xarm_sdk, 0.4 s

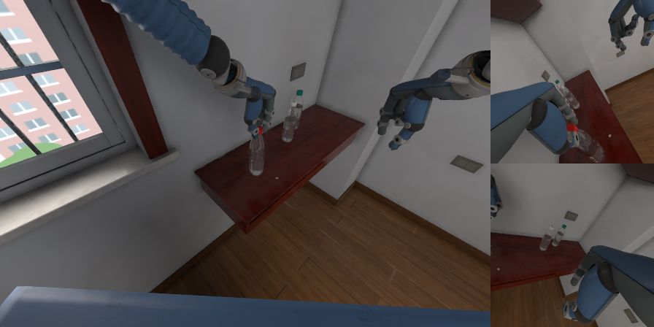R 628 -429 1085, 0 0 -100, 100 0 0, 29, tips 27 37 198, 27 112 200, 11 70 120, -18 65 106. L 694 -22 1055, 8 -6 -100, -83 55 -10, 19, tips 27 -51 198, 37 -96 200, 6 -96 200, -22 -91 194. Camera 102 -1 1440, 73 4 -69, 5 -100 0
right.set_servo_cartesian([628.3, -429.2, 1085.2, -179.9, -0.2, 90.1])
right.set_gripper_position(159)
right.move_thumb(26.5, 36.6, 197.9)
right.move_index(27.1, 112.4, 200.1)
right.move_middle(10.9, 69.9, 119.8)
right.move_ring(-18.3, 64.7, 106.3)
left.set_servo_cartesian([693.8, -22.4, 1055.0, -174.5, -0.3, -123.9])
left.set_gripper_position(106)
left.move_thumb(26.8, -51.2, 197.9)
left.move_index(36.7, -96.2, 200.2)
left.move_middle(6.4, -96.3, 199.8)
left.move_ring(-21.7, -90.9, 193.7)

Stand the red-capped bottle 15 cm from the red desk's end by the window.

right.set_servo_cartesian([629.2, -427.6, 1085.3, -180.0, -0.1, 90.0])
right.set_gripper_position(157)
right.move_thumb(26.6, 36.7, 197.9)
right.move_index(27.0, 113.1, 199.9)
right.move_middle(10.8, 70.4, 119.8)
right.move_ring(-18.6, 64.7, 106.4)
left.set_servo_cartesian([677.4, 9.1, 1025.9, -175.2, 0.1, -122.1])
left.set_gripper_position(24)
left.move_thumb(28.7, -74.0, 190.9)
left.move_index(36.0, -81.5, 195.5)
left.move_middle(7.1, -89.0, 196.8)
left.move_ring(-21.7, -91.2, 193.7)
